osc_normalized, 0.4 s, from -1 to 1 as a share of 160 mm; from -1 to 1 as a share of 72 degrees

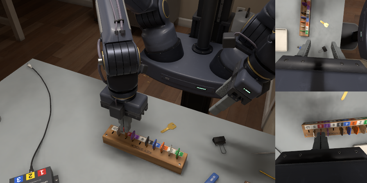R 542 -65 81, 0 0 -100, 0 100 0, 1. L 449 146 187, 0 -45 -89, -100 0 0, 60. Camera 924 170 609, -66 -34 -67, -44 90 -1

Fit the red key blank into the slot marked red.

[0.001, 0.000, -0.058, 0.000, 0.000, 0.000, 1.00, 0.000, 0.000, 0.000, 0.000, 0.000, 0.000, -0.08]
